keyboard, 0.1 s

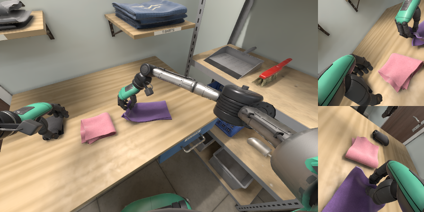R -142 459 399, -5 100 -1, -97 -5 -22, 3, tips 15 40 123, 19 57 125, 5 59 126, -13 53 122, -28 54 109. L -338 364 234, -1 99 15, 5 15 -99, 62, tips 15 -9 125, 21 -86 126, 4 -86 126, -13 -86 122, -28 -88 109. Base. Head -12 42. Camera 1318, 2 74 67, 100 -2 0

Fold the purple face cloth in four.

R> d4 r5 w1 j1 x3
